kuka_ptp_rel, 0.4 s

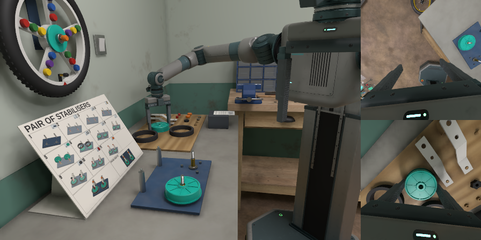R joints 55 86 -72 99 85 -74 106, 449 -621 28, 0 0 -100, -100 4 0, 103. L joints 107 52 -89 107 104 -100 71, 562 299 304, 0 0 -100, 26 -97 0, 128. Torso joints 677. Base. Camera 978 519 442, -48 -83 -29, -86 51 -4

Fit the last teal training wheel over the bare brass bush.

R: PTP_REL {A1 4.82, A2 1.61, A3 5.23, A4 3.76, A5 2.45, A6 -9.83, A7 0.18}
R: GRIP(92.9)
L: PTP_REL {A1 0.00, A2 0.06, A3 0.00, A4 0.04, A5 0.00, A6 0.01, A7 -0.02}
